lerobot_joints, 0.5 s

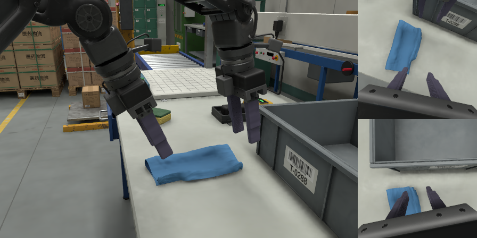R joints 3 34 -27 69 -10 61 28, 596 -485 106, 14 -16 -98, -76 -65 0, 49. L joints -57 58 -6 67 -11 47 8, 472 -332 110, 26 -32 -91, -77 -64 0, 53. Torso joints 520. Camera -27 -534 359, 89 29 -35, 31 -95 0
{"right_j1.pos": 2.8, "right_j2.pos": 33.9, "right_j3.pos": -27.2, "right_j4.pos": 68.5, "right_j5.pos": -9.6, "right_j6.pos": 60.8, "right_j7.pos": 28.0, "right_grip.pos": 45, "left_j1.pos": -57.0, "left_j2.pos": 58.1, "left_j3.pos": -5.8, "left_j4.pos": 67.0, "left_j5.pos": -10.8, "left_j6.pos": 47.0, "left_j7.pos": 8.5, "left_grip.pos": 48, "t1.pos": 520.4}

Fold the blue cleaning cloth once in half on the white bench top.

{"right_j1.pos": 2.5, "right_j2.pos": 33.0, "right_j3.pos": -27.4, "right_j4.pos": 67.4, "right_j5.pos": -10.1, "right_j6.pos": 63.0, "right_j7.pos": 27.6, "right_grip.pos": 100, "left_j1.pos": -57.5, "left_j2.pos": 57.7, "left_j3.pos": -5.6, "left_j4.pos": 65.1, "left_j5.pos": -10.7, "left_j6.pos": 49.7, "left_j7.pos": 8.6, "left_grip.pos": 100, "t1.pos": 520.3}
